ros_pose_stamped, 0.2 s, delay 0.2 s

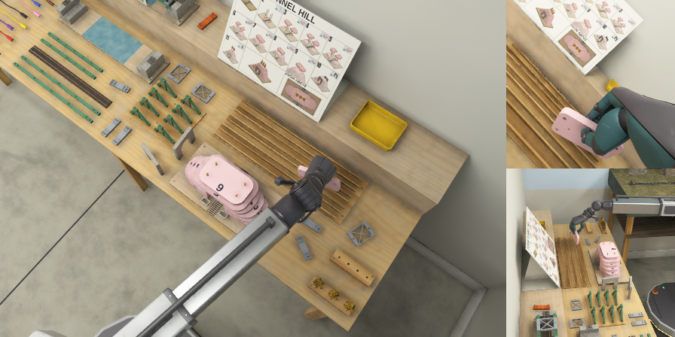R 943 -46 123, 15 0 -99, 96 24 15, 10, tips 15 35 121, 21 59 122, 4 60 122, -12 62 119, -27 75 108. Base. Camera 463 -206 1386, 27 23 -93, 66 -75 0
pose: {position: {x: 0.9428, y: -0.0458, z: 0.1230}, orientation: {x: 0.616, y: 0.784, z: 0.050, w: 0.060}}
gripper: {position: 0.0101}
thumb: {thumb_x: 0.0150, thumb_y: 0.0346, thumb_z: 0.1211}
index: {index_x: 0.0210, index_y: 0.0589, index_z: 0.1221}
middle: {middle_x: 0.0043, middle_y: 0.0604, middle_z: 0.1220}
ring: {ring_x: -0.0122, ring_y: 0.0619, ring_z: 0.1185}
little: {little_x: -0.0272, little_y: 0.0749, little_z: 0.1076}
base: {forward: 0.0000, left: 0.0000, turn_left: 0.000}

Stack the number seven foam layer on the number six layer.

pose: {position: {x: 0.9046, y: -0.0132, z: 0.1401}, orientation: {x: 0.439, y: 0.878, z: -0.082, w: 0.170}}
gripper: {position: 0.0000}
thumb: {thumb_x: 0.0165, thumb_y: 0.0476, thumb_z: 0.1164}
index: {index_x: 0.0202, index_y: 0.0507, index_z: 0.1196}
middle: {middle_x: 0.0044, middle_y: 0.0572, middle_z: 0.1208}
ring: {ring_x: -0.0121, ring_y: 0.0615, ring_z: 0.1184}
little: {little_x: -0.0272, little_y: 0.0751, little_z: 0.1080}
base: {forward: -0.0001, left: -0.0001, turn_left: 0.000}
